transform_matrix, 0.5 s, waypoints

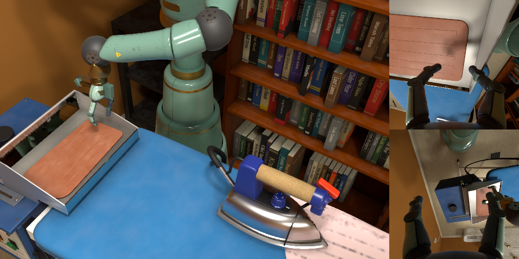R 327 -98 296, 0 0 -100, 0 100 0, 83, tips 0 -50 96, 0 49 97. L 452 78 70, 15 2 -99, -98 -13 -15, 37, tips 0 26 96, 0 -23 97. Camera 899 679 700, -59 -43 -68, -59 81 1
right matrix: -1.000 0.000 -0.001 0.327 0.000 1.000 -0.001 -0.098 0.001 -0.001 -1.000 0.296; gripper: 0.083; thumb: 0.000 -0.050 0.096; index: 0.000 0.049 0.097
left matrix: 0.132 -0.980 0.151 0.452 -0.991 -0.131 0.018 0.078 0.002 -0.152 -0.988 0.070; gripper: 0.037; thumb: 0.000 0.026 0.096; index: 0.000 -0.023 0.097

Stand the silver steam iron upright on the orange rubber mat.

right matrix: -1.000 0.000 0.000 0.327 0.000 1.000 -0.002 -0.098 0.000 -0.002 -1.000 0.296
left matrix: 0.133 -0.982 0.133 0.450 -0.991 -0.132 0.020 0.078 -0.003 -0.134 -0.991 0.122; gripper: 0.034; thumb: 0.000 0.023 0.097; index: 0.000 -0.022 0.097
